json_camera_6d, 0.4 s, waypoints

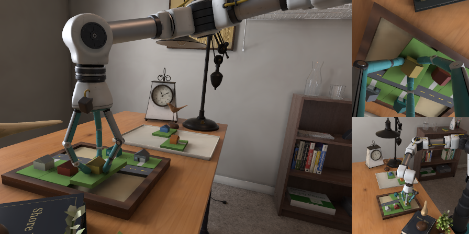R -187 117 494, -5 96 29, -95 -13 27, 29, tips 0 -21 199, 19 11 199, -18 10 199. Base. Camera 297, 7 -97 -22
{"arm": {"position": [-0.187, 0.117, 0.494], "rotation": [-0.300, 0.264, -0.917, -0.953, -0.130, 0.274], "gripper": 0.029, "thumb": [0.000, -0.021, 0.199], "index": [0.019, 0.011, 0.199], "middle": [-0.018, 0.010, 0.199]}, "base": [0.000, 0.000, 0.000]}

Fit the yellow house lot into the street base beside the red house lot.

{"arm": {"position": [-0.188, 0.127, 0.498], "rotation": [-0.285, 0.270, -0.920, -0.956, -0.150, 0.252], "gripper": 0.015, "thumb": [0.000, -0.017, 0.198], "index": [0.008, 0.008, 0.196], "middle": [-0.007, 0.007, 0.196]}, "base": [0.000, 0.000, 0.000]}
